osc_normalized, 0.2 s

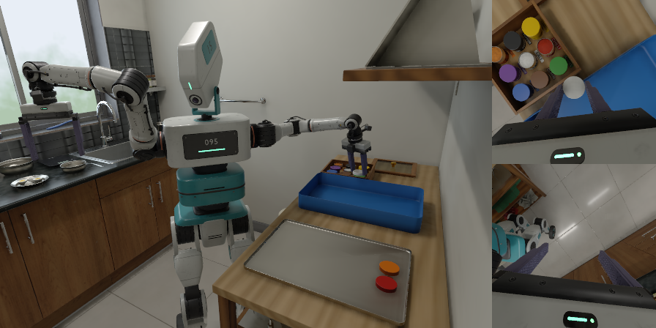R 138 -507 359, 0 0 -100, 0 -100 0, 128. L 36 727 109, -7 26 -96, 95 32 1, 55. Base. Camera 1190 -136 614, -92 23 -32, 26 97 -3

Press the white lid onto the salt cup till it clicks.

[0.000, 0.000, 0.000, 0.000, 0.000, 0.000, -1.00, -0.296, 0.096, -0.002, -0.013, 0.005, 0.188, 0.28, 0.000, 0.000, 0.000]
